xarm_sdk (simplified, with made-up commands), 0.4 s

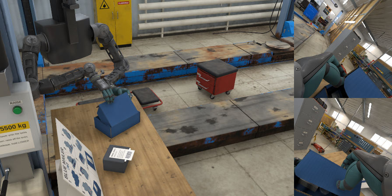R 525 -10 991, 34 4 -94, 94 1 34, 44, tips 15 19 124, 21 76 125, 4 79 125, -12 83 121. L 519 127 941, 92 -33 -21, -33 -94 0, 0, tips 13 -34 124, 17 -49 125, 4 -50 124, -12 -53 121. Base. Camera 1816 -772 1879, -67 55 -51, 63 78 1
right.set_servo_cartesian([525.5, -9.8, 990.6, 160.0, -2.0, 91.4])
right.set_gripper_position(389)
right.move_thumb(15.0, 18.9, 123.9)
right.move_index(21.2, 76.2, 124.9)
right.move_middle(3.9, 79.5, 124.6)
right.move_ring(-12.1, 82.7, 121.4)
left.set_servo_cartesian([518.9, 127.4, 940.7, -179.0, -78.1, -20.5])
left.set_gripper_position(2)
left.move_thumb(12.8, -34.3, 124.5)
left.move_index(17.1, -49.3, 124.5)
left.move_middle(4.5, -49.7, 123.8)
left.move_ring(-11.8, -52.8, 120.7)
base.move(0.0, 0.0, 0.0)

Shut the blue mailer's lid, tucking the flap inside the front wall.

right.set_servo_cartesian([525.3, -10.1, 997.6, 173.2, -1.1, 91.5])
right.set_gripper_position(601)
right.move_thumb(14.8, 2.1, 124.8)
right.move_index(21.2, 86.5, 125.8)
right.move_middle(3.9, 85.6, 125.1)
right.move_ring(-12.1, 86.9, 121.4)
left.set_servo_cartesian([517.8, 127.3, 940.1, -179.5, -77.9, -20.4])
left.set_gripper_position(0)
left.move_thumb(15.5, -50.4, 119.5)
left.move_index(19.3, -37.0, 119.0)
left.move_middle(4.6, -48.0, 123.1)
base.move(-0.1, 0.0, 0.0)
